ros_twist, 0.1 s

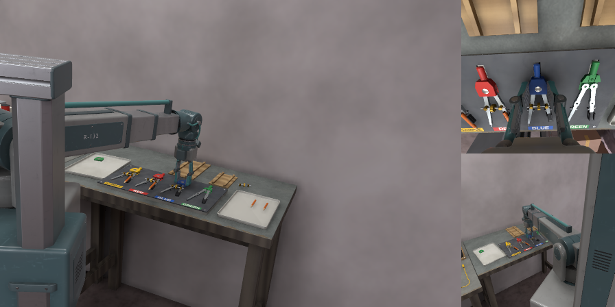R 572 -400 35, -1 0 -100, -44 -90 0, 33. Base. Camera -797 -334 607, 94 -16 -31, -12 -98 13

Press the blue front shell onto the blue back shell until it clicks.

twist: {linear: {x: 0.000, y: 0.000, z: 0.000}, angular: {x: 0.00, y: 0.00, z: 0.00}}
gripper: {position: 0.048}
cmd_vel: {linear: {x: 0.000, y: 0.000}, angular: {z: 0.00}}
